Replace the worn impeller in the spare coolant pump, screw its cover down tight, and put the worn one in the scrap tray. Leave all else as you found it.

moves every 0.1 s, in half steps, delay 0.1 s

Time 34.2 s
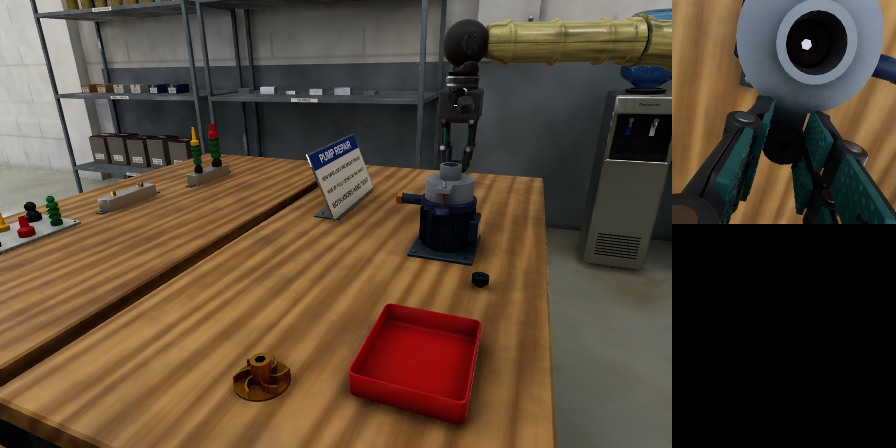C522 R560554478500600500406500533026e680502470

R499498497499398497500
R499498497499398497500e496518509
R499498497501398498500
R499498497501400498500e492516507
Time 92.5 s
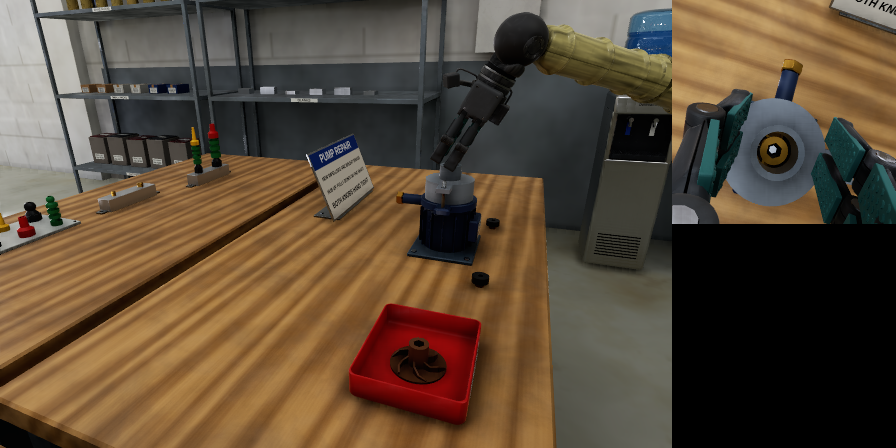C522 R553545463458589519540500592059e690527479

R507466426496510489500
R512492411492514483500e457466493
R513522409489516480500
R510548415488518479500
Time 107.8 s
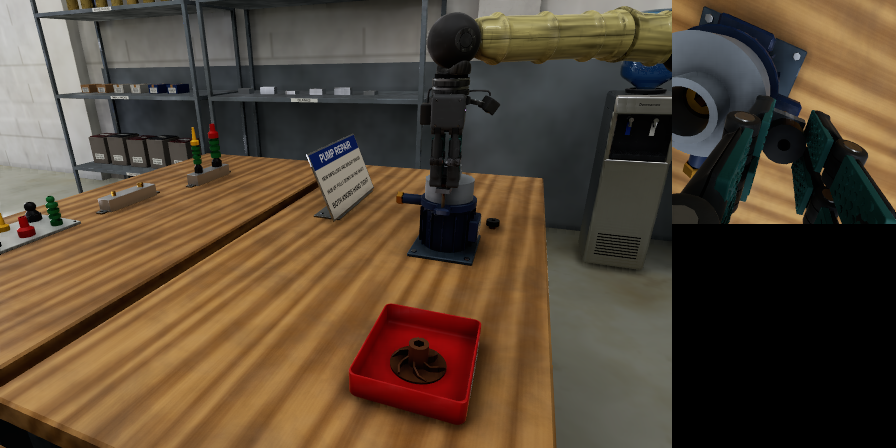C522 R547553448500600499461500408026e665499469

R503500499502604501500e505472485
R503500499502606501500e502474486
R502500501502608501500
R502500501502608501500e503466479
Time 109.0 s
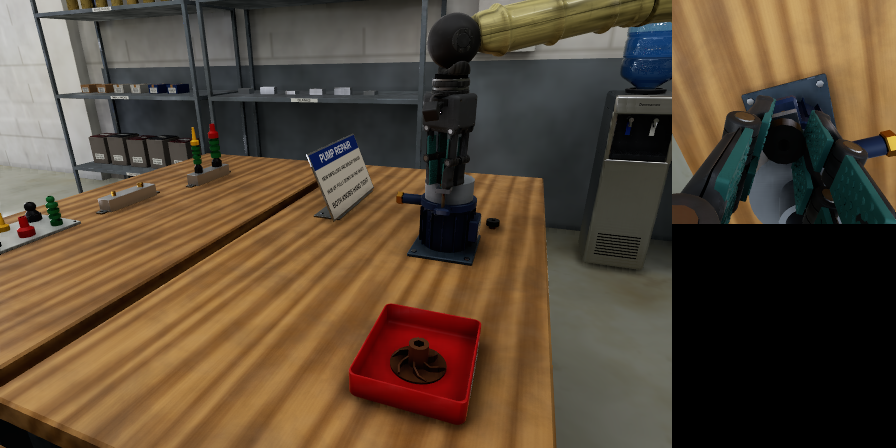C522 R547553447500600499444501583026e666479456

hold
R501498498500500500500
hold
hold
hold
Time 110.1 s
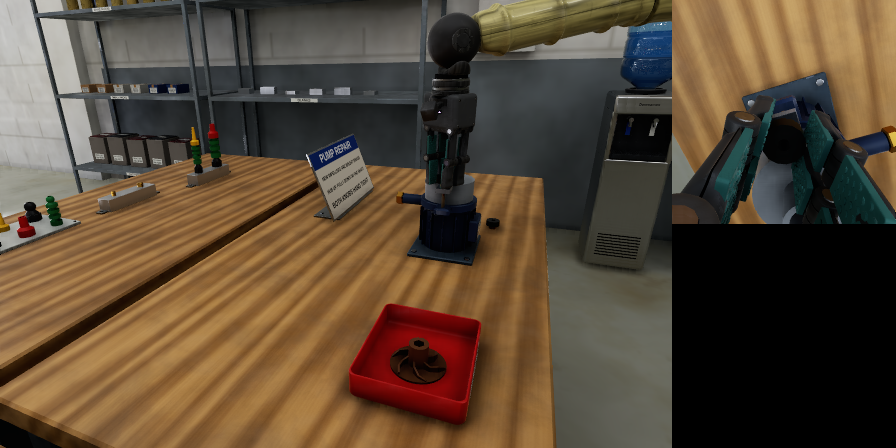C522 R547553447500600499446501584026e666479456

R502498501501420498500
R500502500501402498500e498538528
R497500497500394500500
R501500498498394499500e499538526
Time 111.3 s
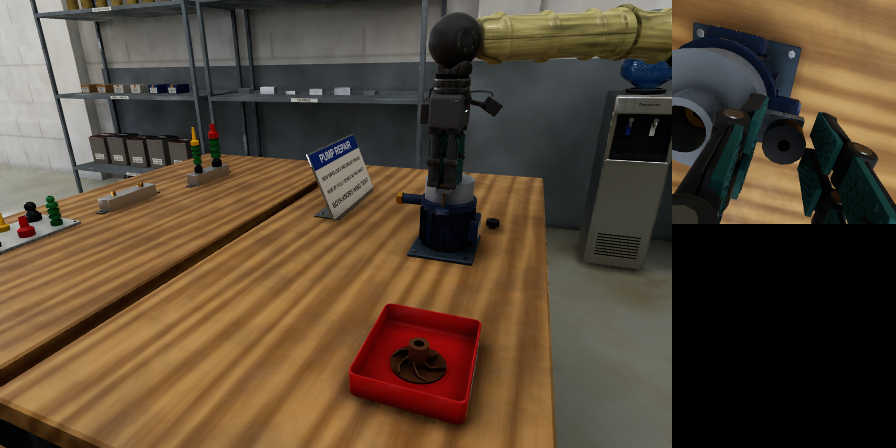C522 R547553448500600500463500407036e666499469

R499500497501398498500
R499500497501398498500e495524511
R501498498501398498500
R500500500500400500500e499522511
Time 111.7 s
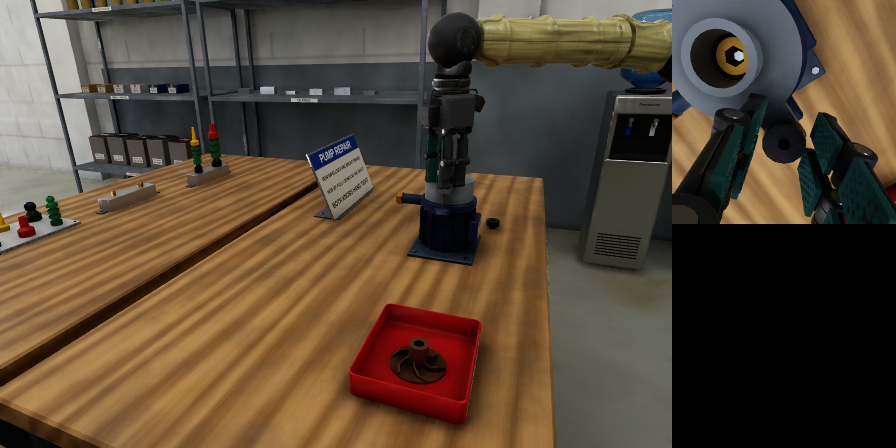C522 R547553448500600500539500408036e665504471

R499500497498398499500
R499500497501402498500e494520508
R499500497501416498500
R500500500500440500485
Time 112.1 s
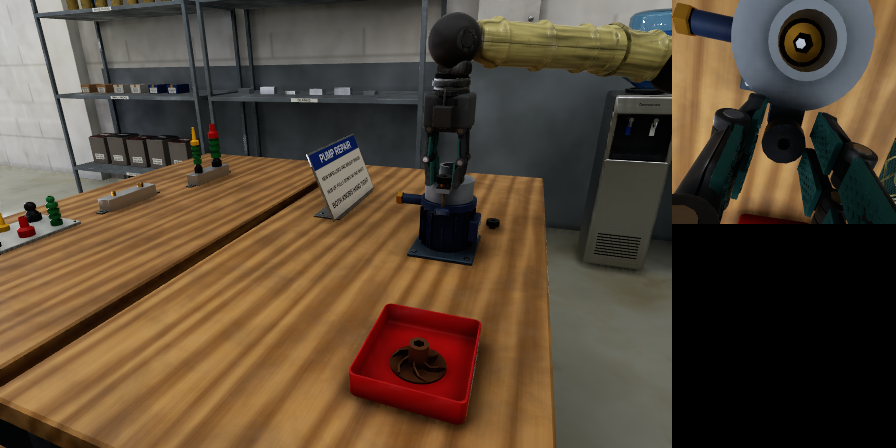C522 R547553448500600500592500461036e664508473

R500498500500490500500
R501498498500540500500e501496498
R501500498500574500500
R501500498500594500500e503482493
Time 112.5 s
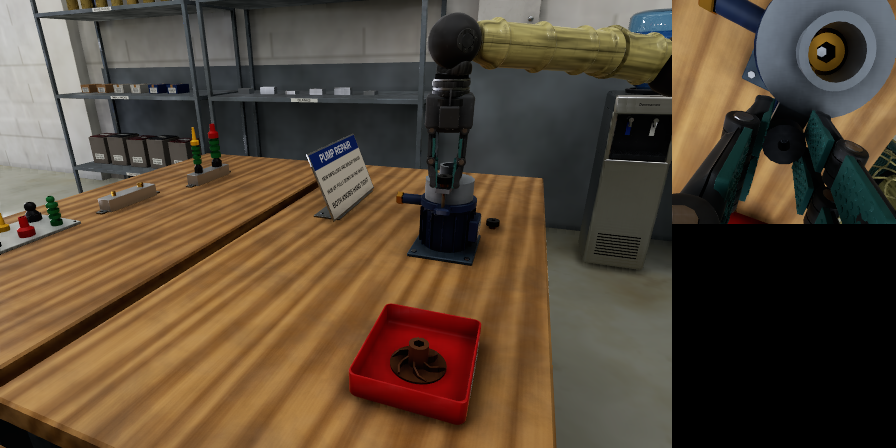C522 R547553448500600500596500471027e664509473

R501500498500602500493
R501500498501602503500e504480491
R501500498501602503504
R501500498502604501500e504480491
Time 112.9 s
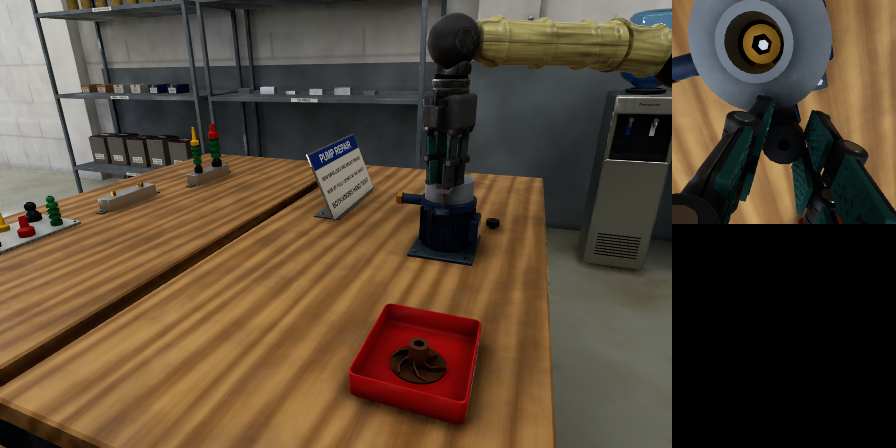C522 R547553448500600500552500414026e665505472

R501500498502602501500
R501500498502600501500e505478489
R501500498502600501500
R501500498502604501500e504474486
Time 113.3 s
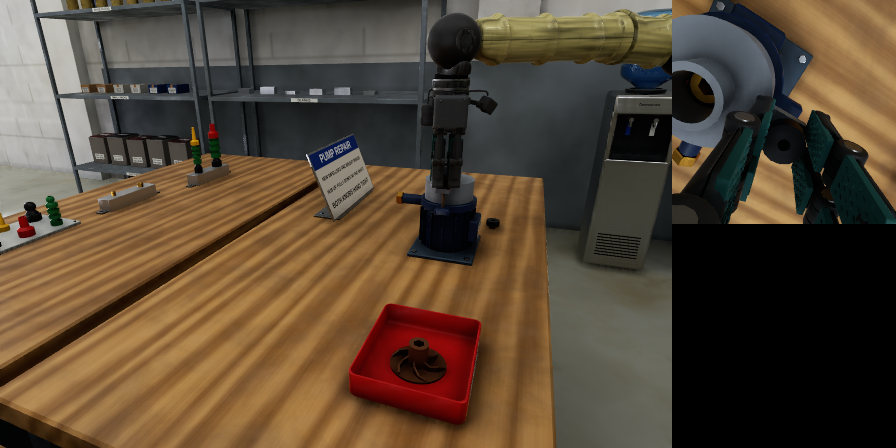C522 R547553448500600500476500403026e665500469

R501500498502606501500
R501500498502606501500e505472485
R501500498502606501500
R500500500502606501500e502470481
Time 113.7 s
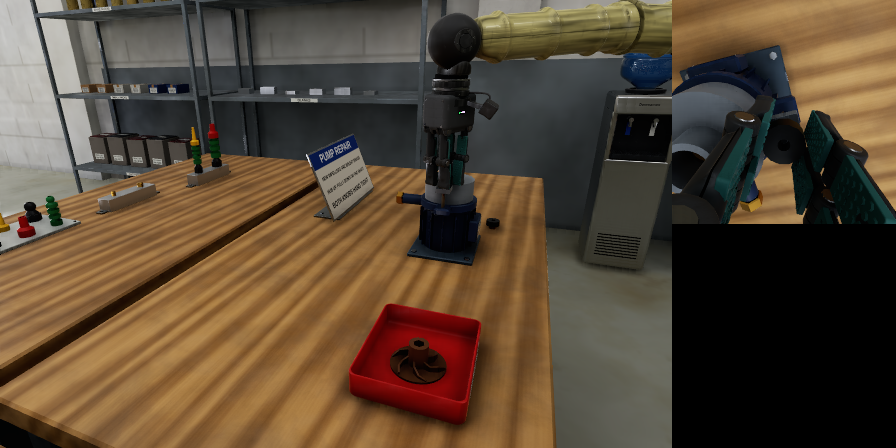C522 R547553448500600500414500449026e666494466

R502500501502606501500
R502500501502606501500e503466479
R502500501502608501500
R502498501502604501500e501462474
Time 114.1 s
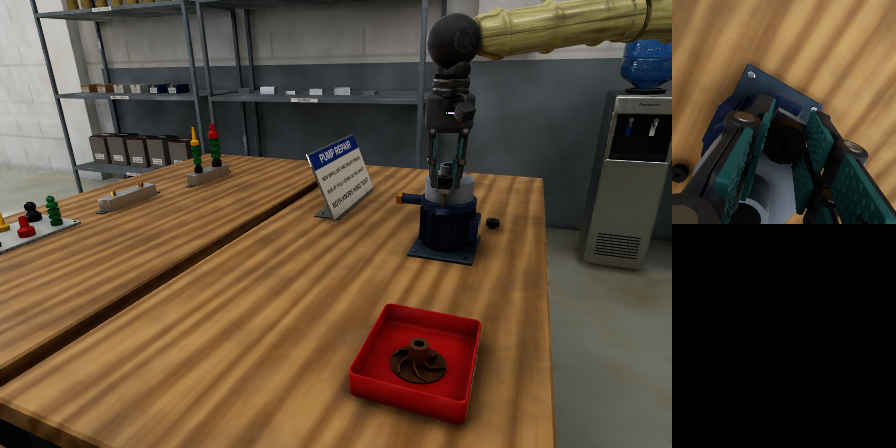C522 R547554448500600499404500527026e666487462

R502498501502588501500
R502498501502560501510e501478483
R502498501502510501500
R502498501502462501500
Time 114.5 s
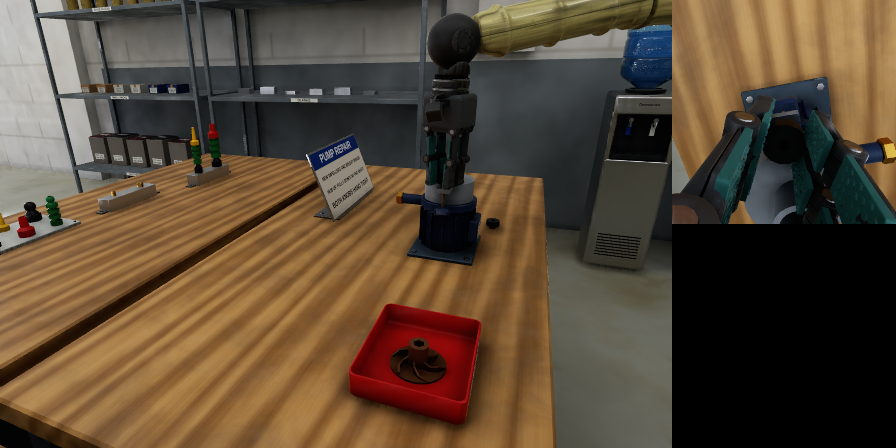C522 R547554447500600499439501580026e666480457

R502498501503424499500e502528521
R501498498503400499500
R498502499500394500500e501540527
R499500497500394500500
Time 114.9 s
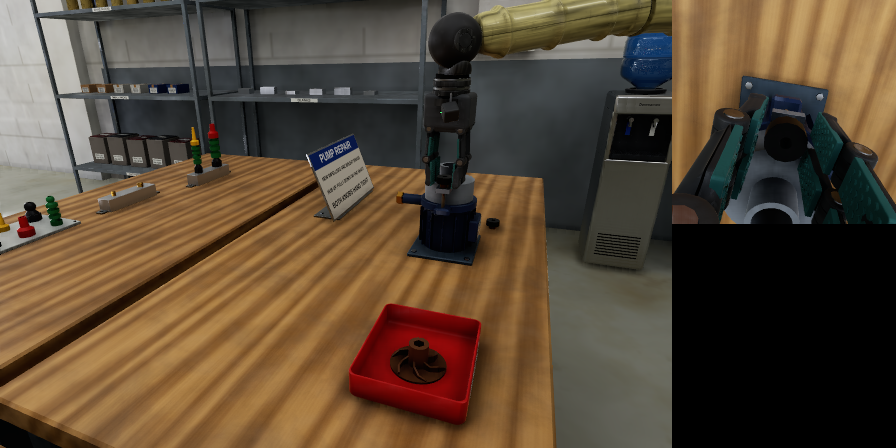C522 R547553448500600500409500541036e666485460

R500500500500394500500e498536523
R500498500501392498500e496536523
R498500499499394497500
R499502497499394497500e496530518
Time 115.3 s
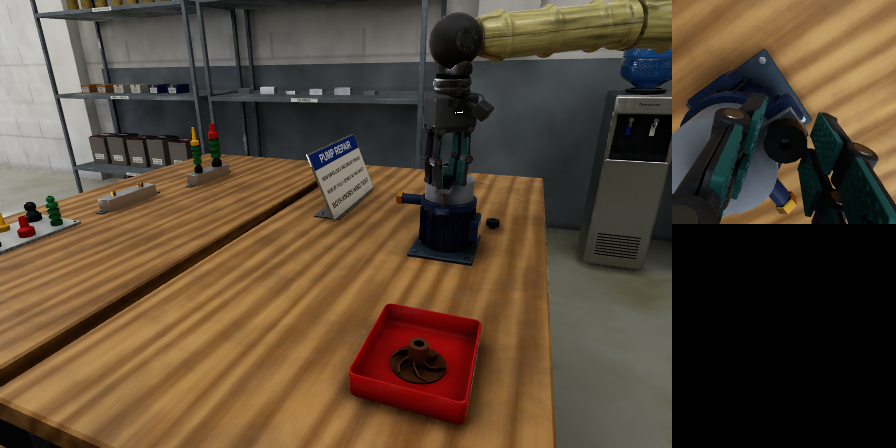C522 R547553448500600501408500462036e666493466

R499500497500394500500
R501500498500396500500e498528514
R500500500501398498500
R500500500501398498500e496526514
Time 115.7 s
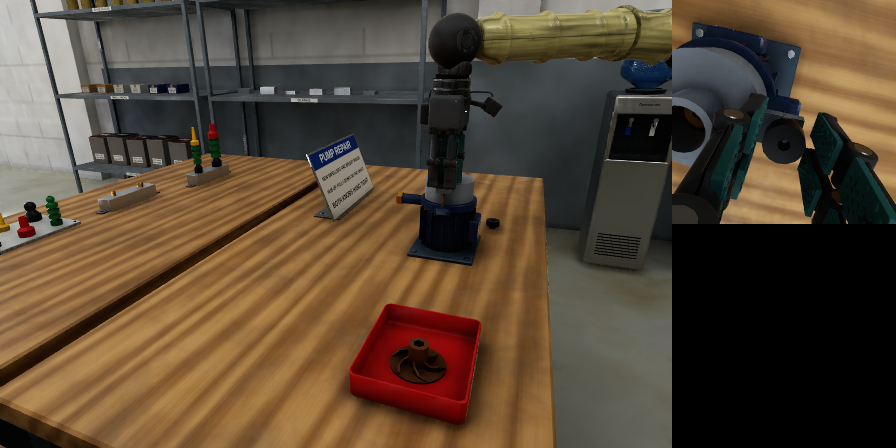C522 R547553448500600500463500407036e666499469

R499498497498398499500
R499500497498400499500e495524511
R499500497501400498500
R500500500501398498500e496522509
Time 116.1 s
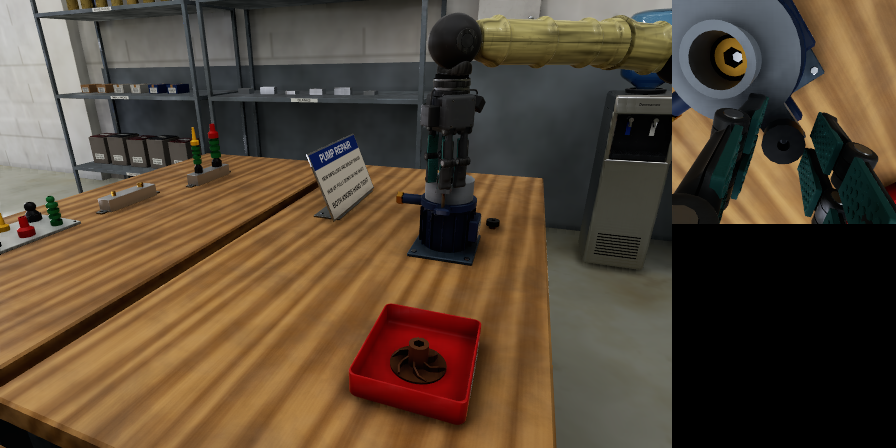C522 R547553448500600500539500408036e665504472

R501498498500398500500
R500500500500400500500e498522510
R499500497500416500500
R499500497500442500485
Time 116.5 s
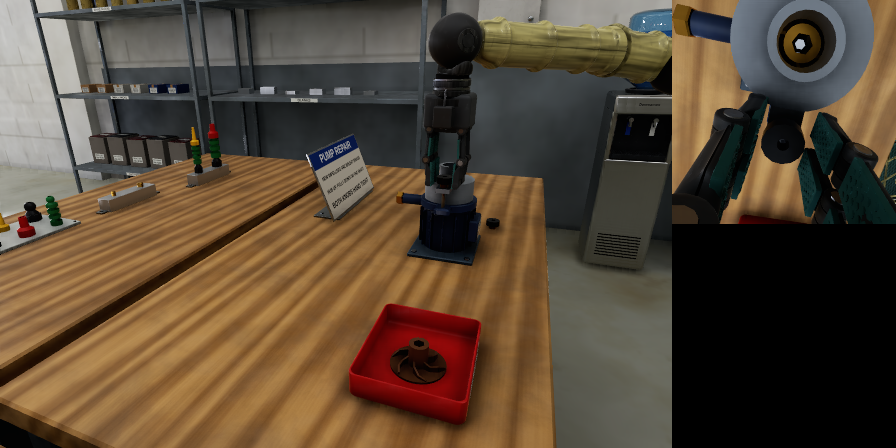C522 R547553448500600500592500461036e664509473

R501500498500490500500
R500498500500538500500e499496497
R500498500500574500500
R501498498500594500500e503482493
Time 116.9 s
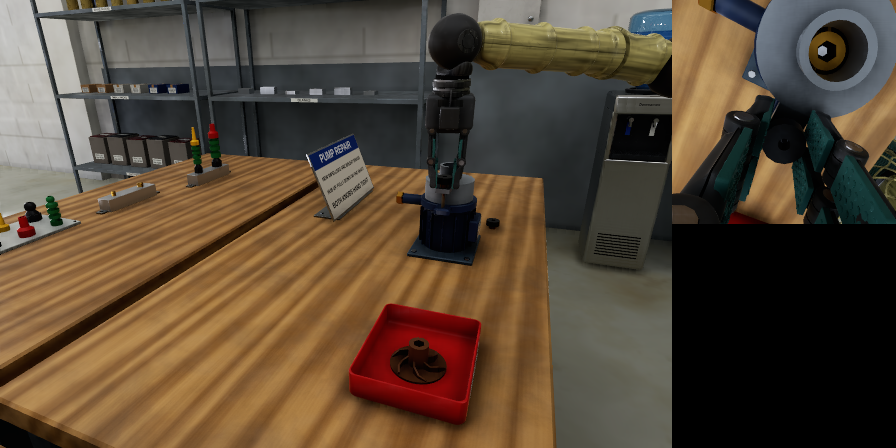C522 R547554448500600500596500471027e664510474

R501498498500602500492
R501498498500604500500e504480491
R501498498500602500500
R501498498502602501500e504480491
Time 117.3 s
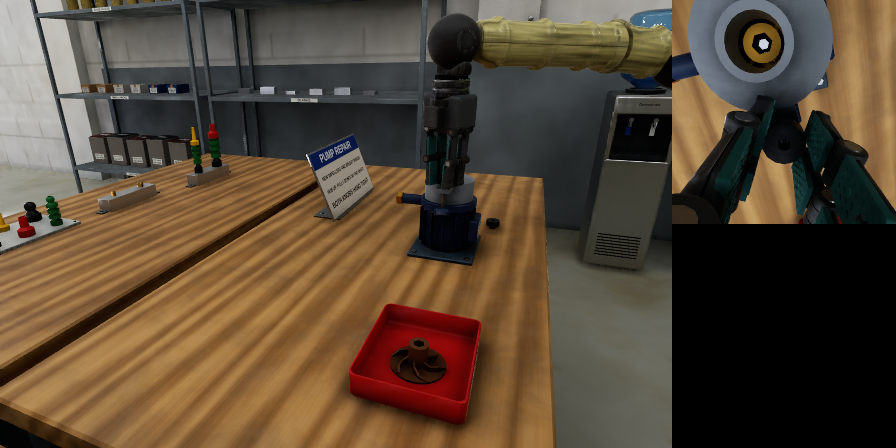C522 R547554448500600500551500414026e664505472

R501498498502604501500
R501498498502602501500
R501498498502602501500e505476489
R501498498502604501500
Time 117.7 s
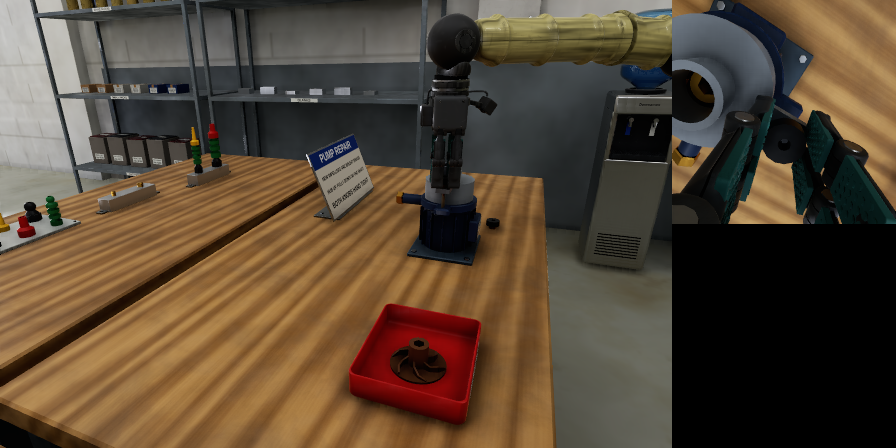C522 R547554448501600500477500403026e665500469

R503498499502606501504e507474485
R503498499502606501500
R501498498502608501500e504470482
R501498498502608501500
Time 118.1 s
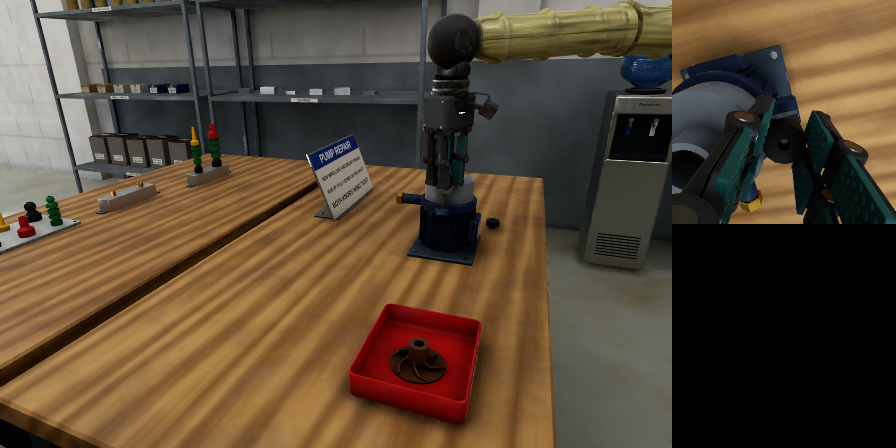C522 R547554448501600500414500449027e666494466

R501498498502606501500e505468480
R503498499502606501500
R503498499501606503500e504464477
R503498499502602501500
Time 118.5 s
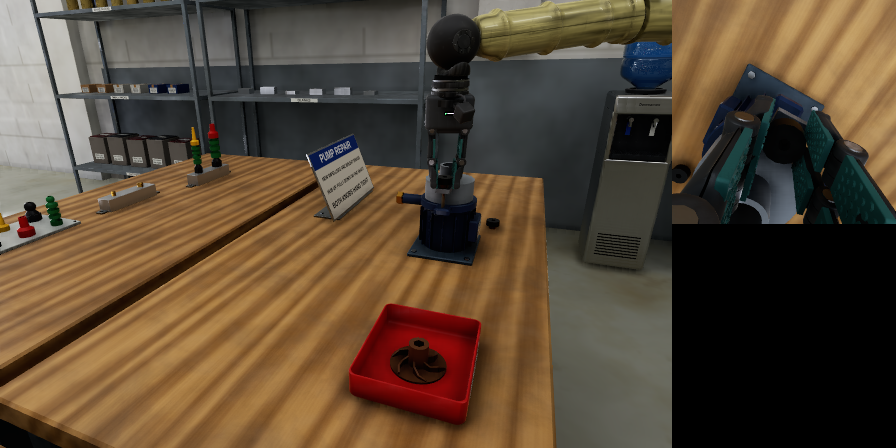C522 R547554448501600499404501528027e666487462

R503498499502586501500e501468478
R501498498502564501500
R502498501502536501500
hold
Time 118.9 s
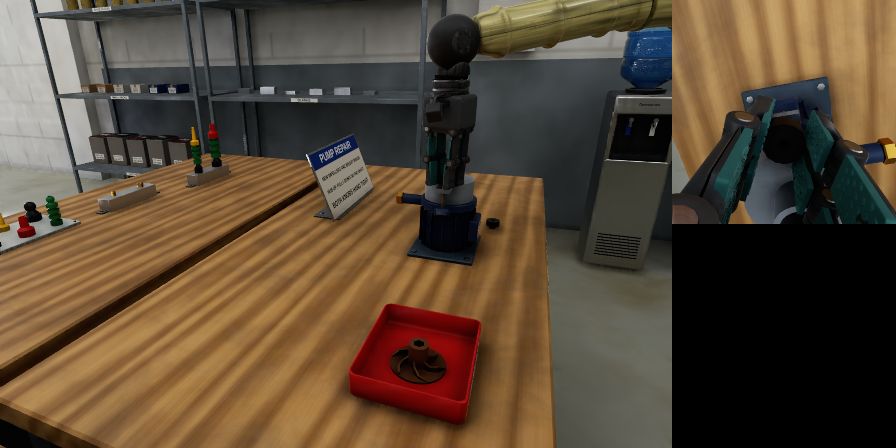C522 R547554448500600499440501580027e666481457

hold
R502498501502500501513
hold
hold
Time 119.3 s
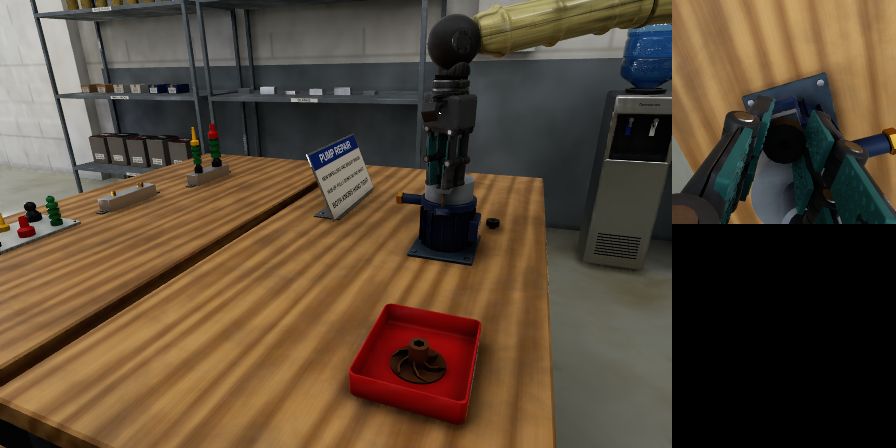C522 R547554448500600499445501583031e666480457

R499500497
R499496497
R498478499e502498496
R502458501500496500516e506496496
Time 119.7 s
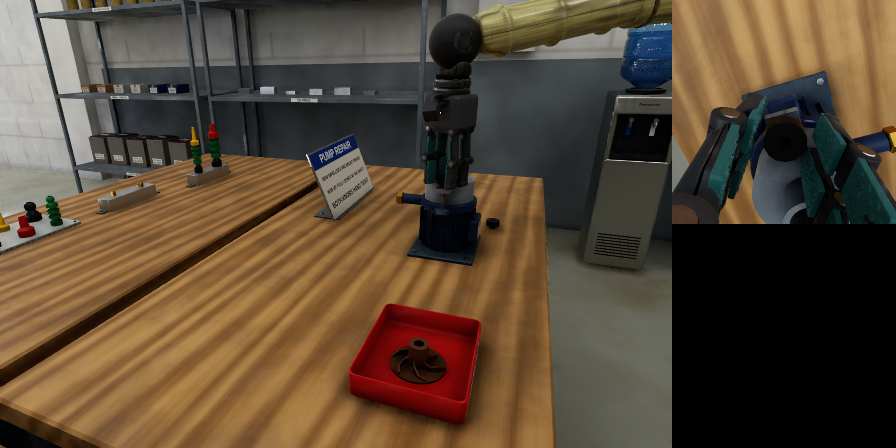C522 R547553448500600500445500583040e667480456

R518442515501478498500e521502503
R533436533501454498500e538514513
R553446553500432500500e555534525
R564464567500418500500e563550535
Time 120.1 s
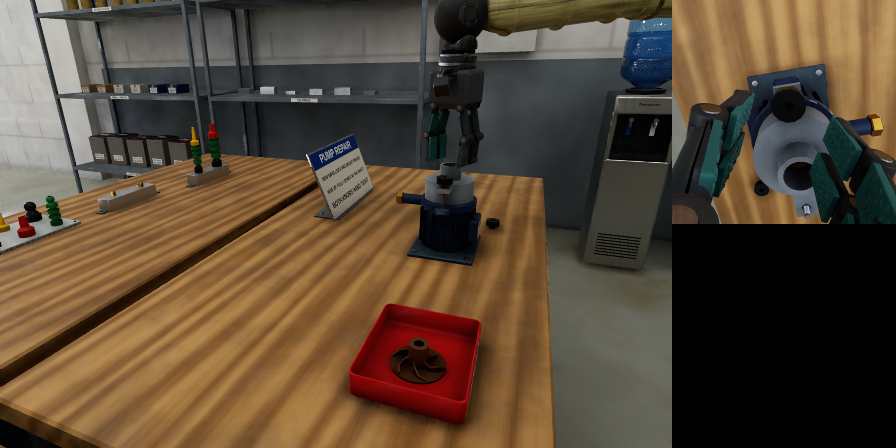C522 R551542451500600500431500572056e671481457

R566490568501410498500e561562539
R563516564501406498500e557570539
R557536557501404498500e553574538
R555548554499402497500e549572533
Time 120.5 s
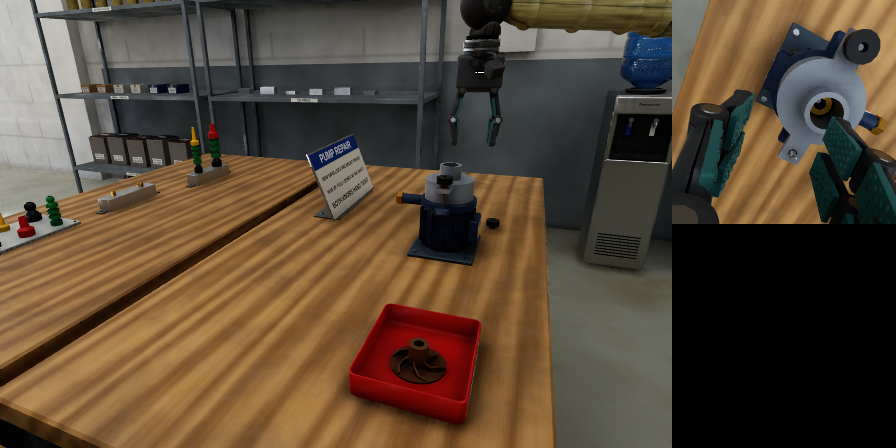C522 R565539466499600500401499514056e685494466

R548556548499404497500e542570528
R545562545501404498500e541570525
R543566541503404499500e540570523
R542574539501402498500e540570518
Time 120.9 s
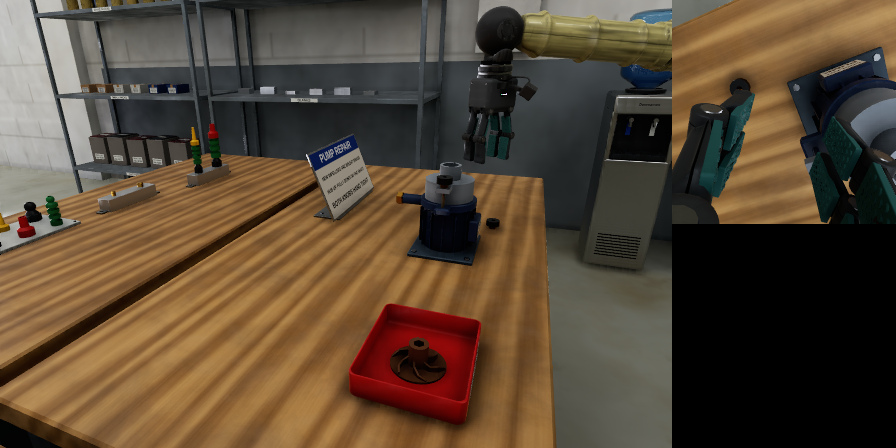C522 R576551477500600499417500444056e696510472

R538582537501404498500e537568515
R532588532501414498500e532564512
R524588524501426498500
R516574514500446500500
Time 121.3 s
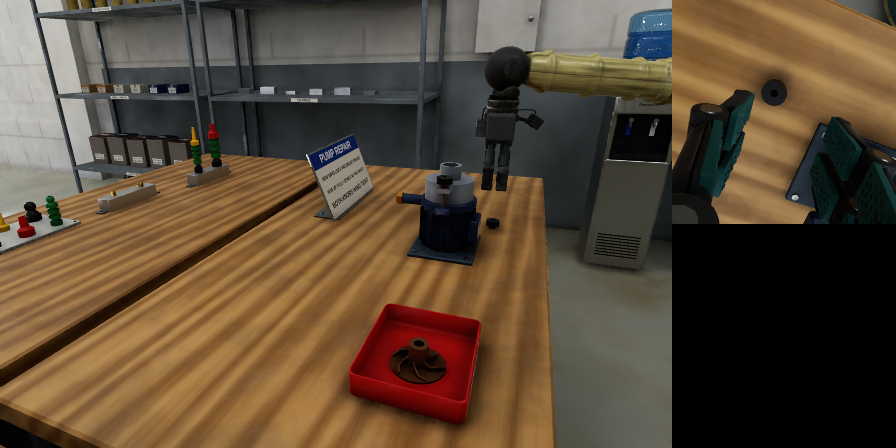C522 R585569486500600500474500403056e704525476

R508552506500466500500
R503526499500484500500
hold
hold
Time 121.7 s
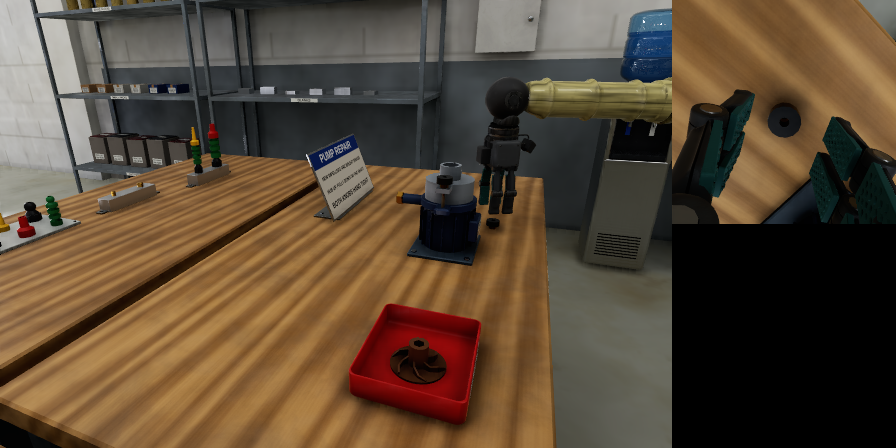C522 R587581488500600500503500400056e707531477

R500498500
hold
hold
R499512497500500500486
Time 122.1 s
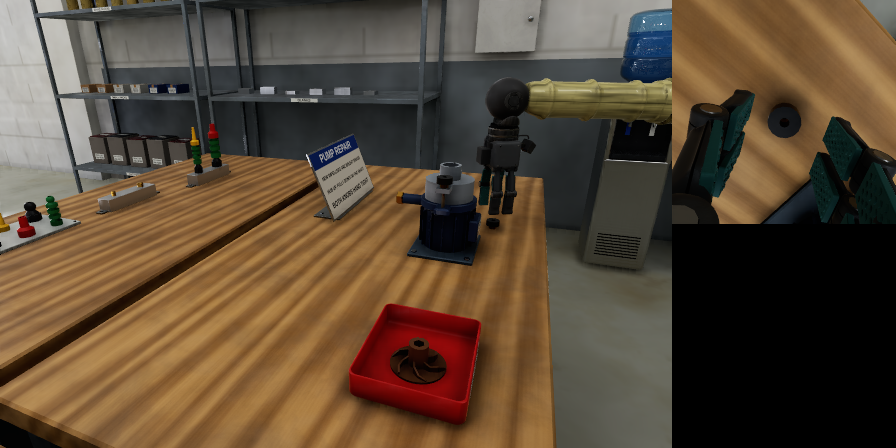C522 R587581488500600500503500400056e707531477

R499526497
R498534499
R498534499
R499530497
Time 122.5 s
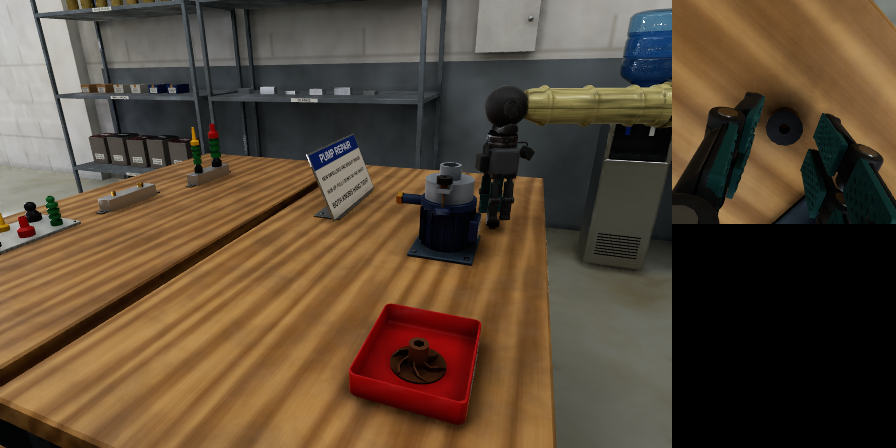C522 R587586488500600500503500400042e707532477

R499524497
R501514498
hold
hold
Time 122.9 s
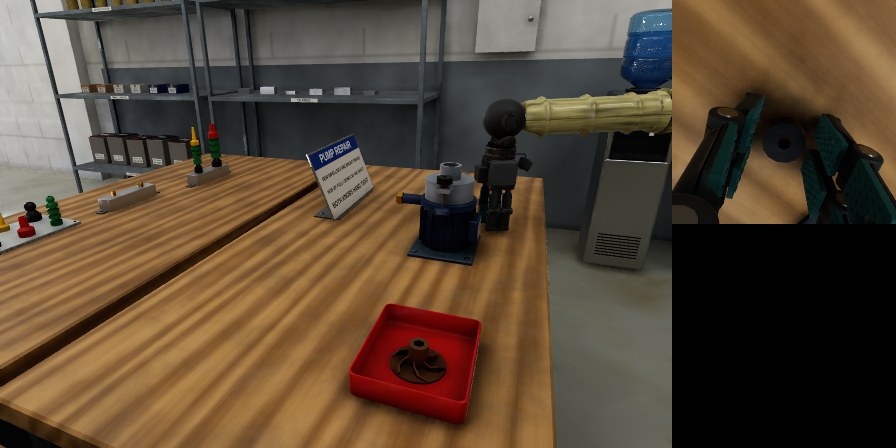C522 R587592488500600500503500400042e707534477

hold
R498498499502500501474
hold
hold
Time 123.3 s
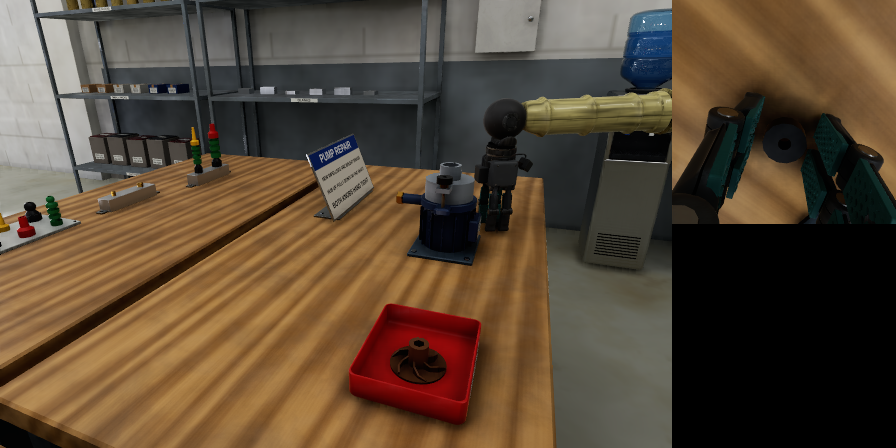C522 R587592488500600500503500400042e707534477

hold
hold
hold
hold
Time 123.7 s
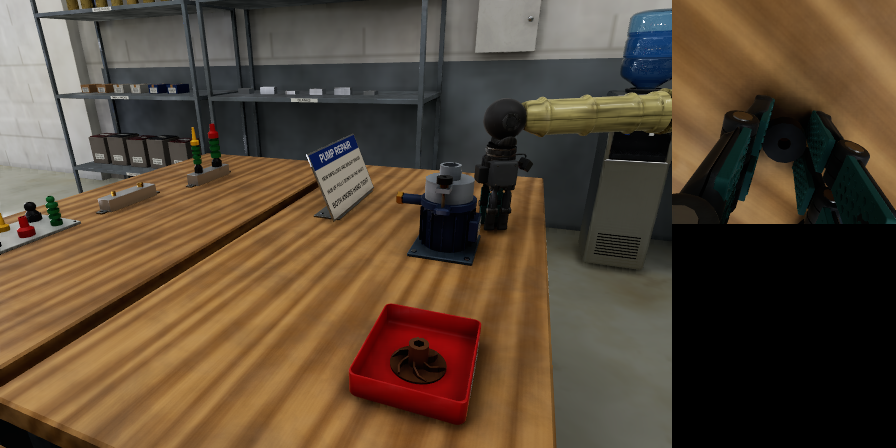C522 R587592488500600500503500400027e707534477

hold
R501498498
R501492498
R499480497500496500500
R496458498500476500500
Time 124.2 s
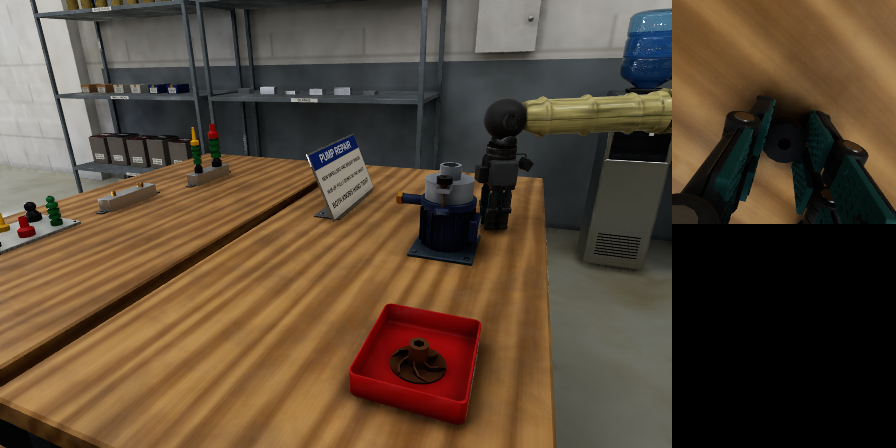C522 R587591488500600500503500400026e707534477

R495438498501452498500e492484498
R489424495501428498500e487478499
R485420493499412497500e481470498
R482420492499404497500e475466497
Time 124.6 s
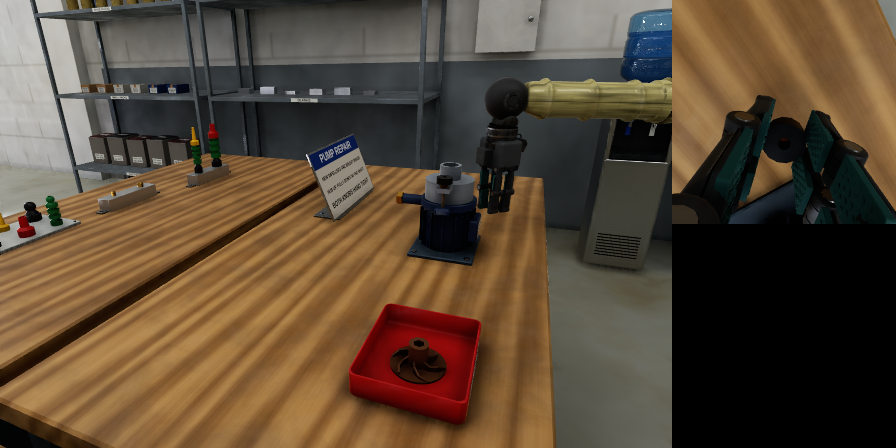C522 R586579487500600500536500407026e705530477

R480428491501402498500e475468497
R477432492500400500500e475470497
R476436489500400500500e473470496
R472438489501400498500e469470497
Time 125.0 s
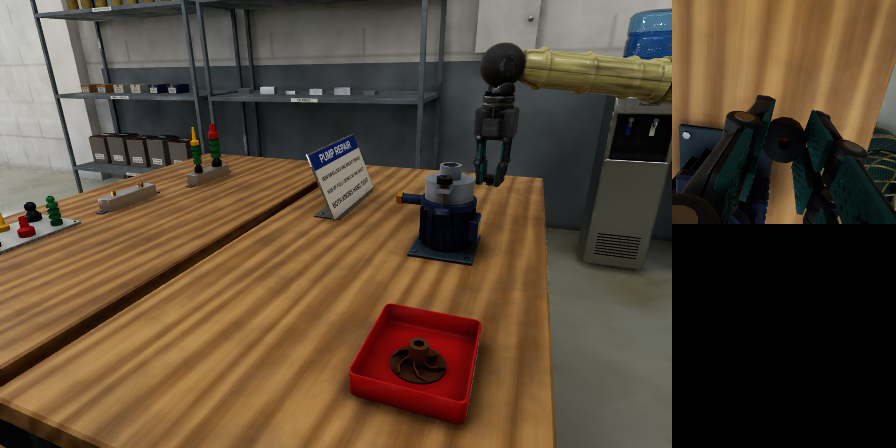C522 R582563486500600500590500456026e700523476

R468440488501402498500
R463442485500402500500
R457442483500400500500
R446456478501406498500e443470496
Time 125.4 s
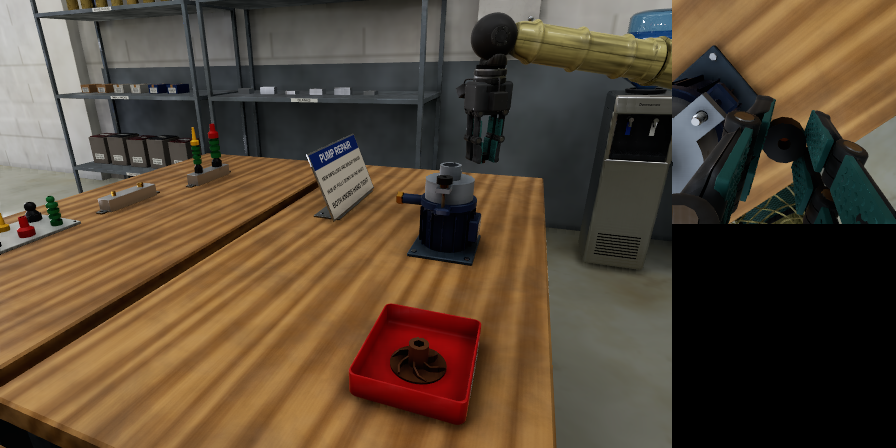C522 R575549483500600500595500530026e692516475

R438476476501416498500e437478498
R444504479500434500500
R461522484499454502500
R482524492499476502500
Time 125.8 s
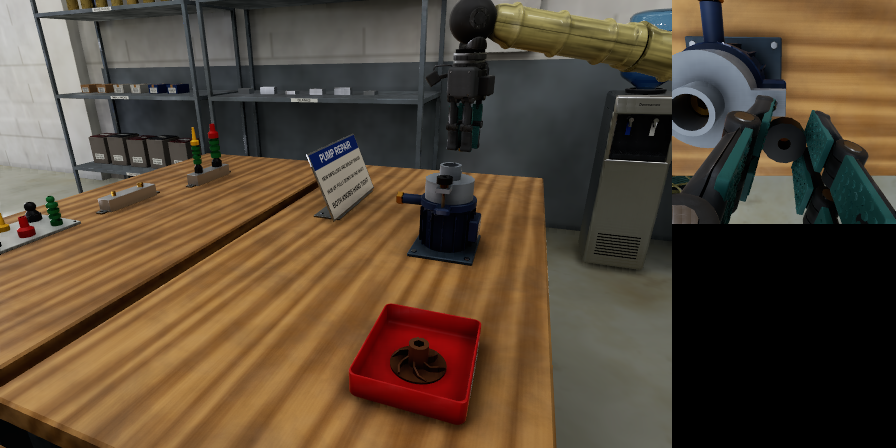C522 R562544479501600501559499581026e680510474

R495518498
R500508500500500500500
R501500498
hold
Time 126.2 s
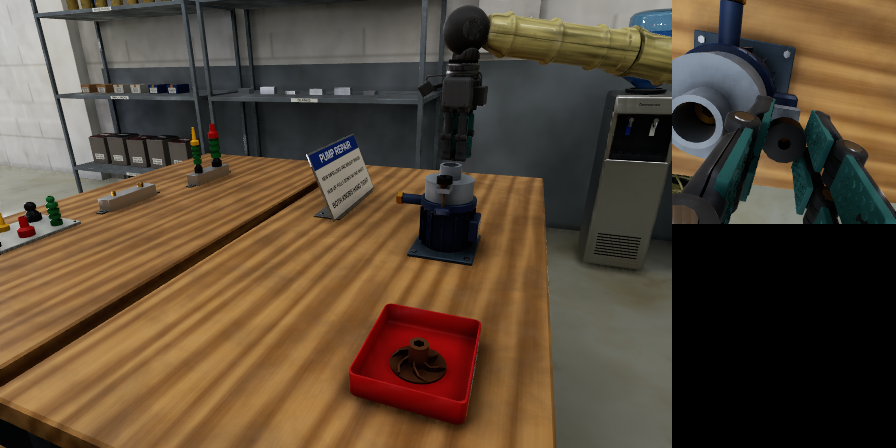C522 R560548478500600500550500586026e678511475

hold
R501504498
R503508499
R503512499
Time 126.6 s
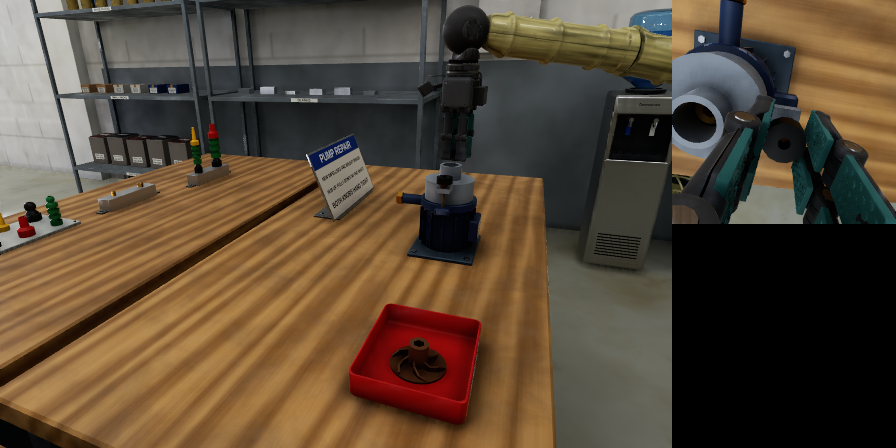C522 R560548478500600500550500586026e678511475

R501516498
R499518497
R498516499
R500508500
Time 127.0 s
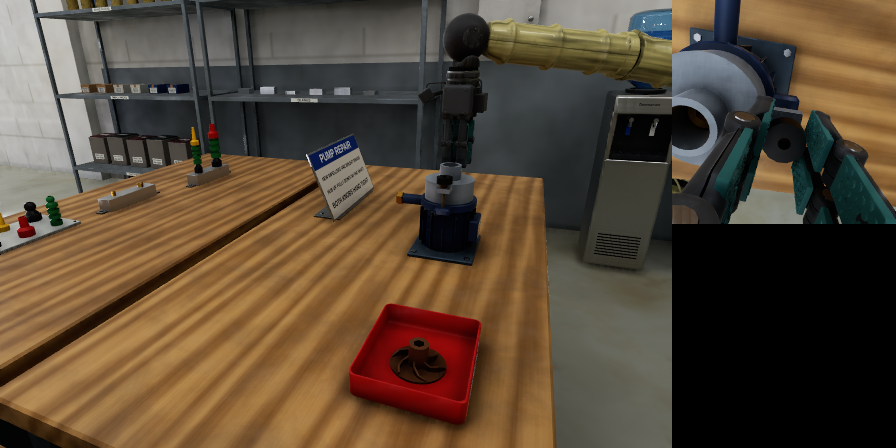C522 R560552478500600500550500586026e679512475

hold
hold
R498502499502524501504
R498502499500552500500e501498498
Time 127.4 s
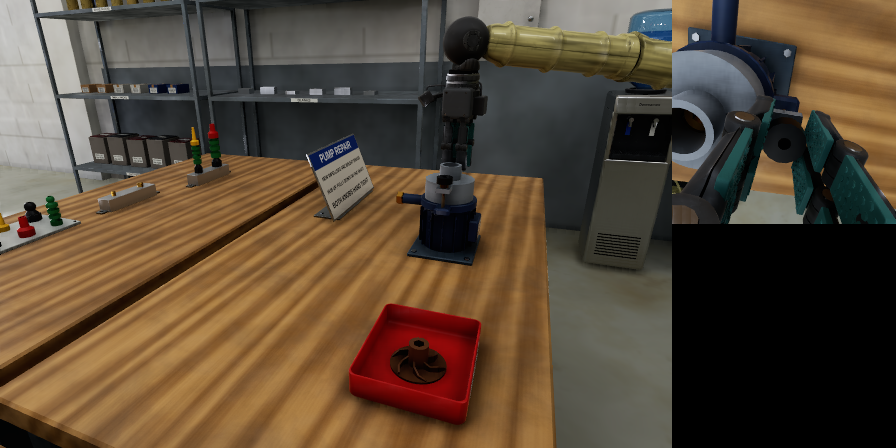C522 R560553478500600500550500586026e679513475

R498502499500578500500
R500502500502594501500
R500502500502602501500e504488495
R500502500500602500500
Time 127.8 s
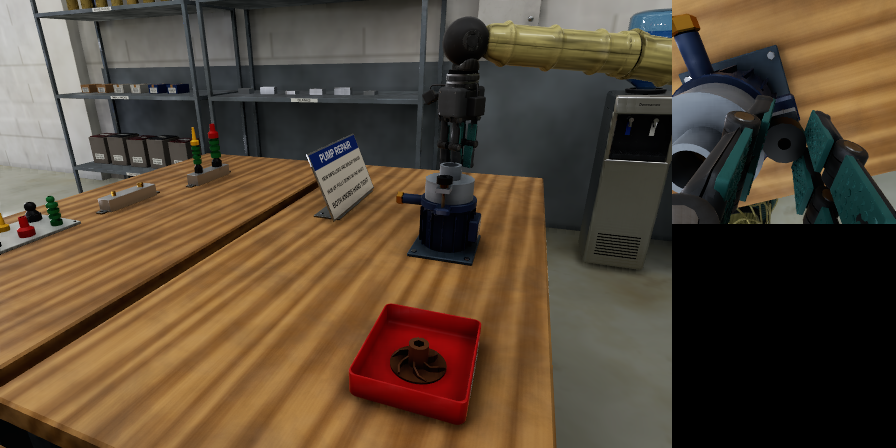C522 R560553478500600500588500548026e680510474

R500502500499602502500
R500502500502602501500e502488495
R500502500502602501500
R500502500502604501500
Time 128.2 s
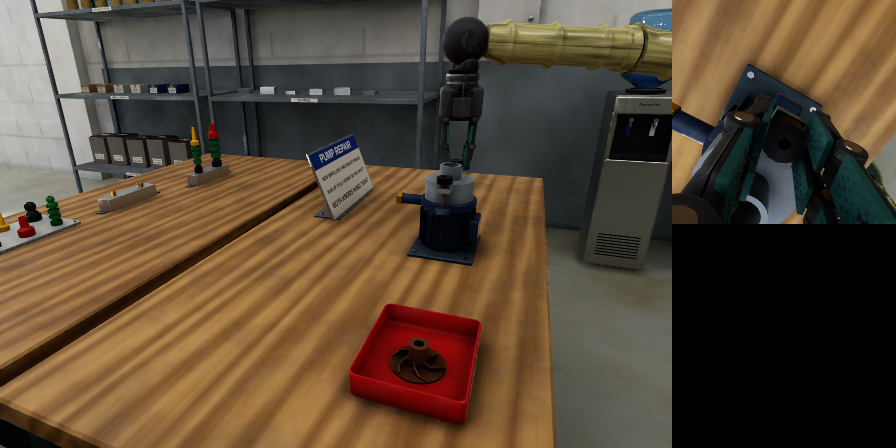C522 R560553478500600500599500483026e680508473

R502502501502602501500e503484493
R502502501501602503500
R503502499501604503500
R503502499502604501500e502480490
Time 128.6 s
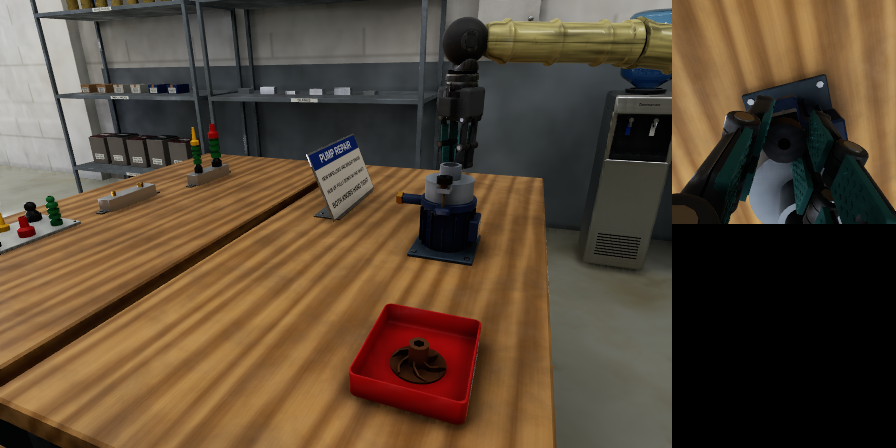C522 R560553478500600500550500413026e680504471

R503502499500600500500
R503502499500602500500e501480489
R503502499500602500500
R503502499500604500500e501476487
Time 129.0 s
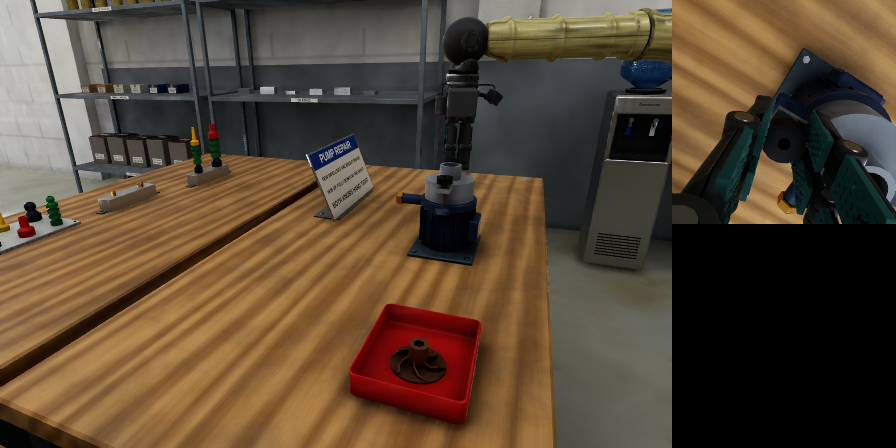C522 R560553478500600500475500403026e680499469

R503502499500604500500
R503502497500604500500e500474485
R503502497500606500500
R503502497500608500500e499470482
